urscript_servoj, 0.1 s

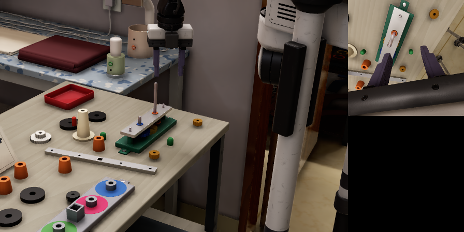R joints 69 109 -81 131 -70 84 100, 591 -2 176, 0 -1 -100, -61 -79 0, 51. Torso joints 622. Base. Camera -397 1015 716, 62 -66 -43, -71 -70 4
servoj([1.2039, 1.9064, -1.4190, 2.2834, -1.2249, 1.4659, 1.7473])
rq_move(137)
set_torso([0.622])
set_base([0.000, 0.000, 0.0000])

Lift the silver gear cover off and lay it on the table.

servoj([1.1509, 1.8781, -1.4149, 2.2717, -1.2469, 1.4852, 1.9670])
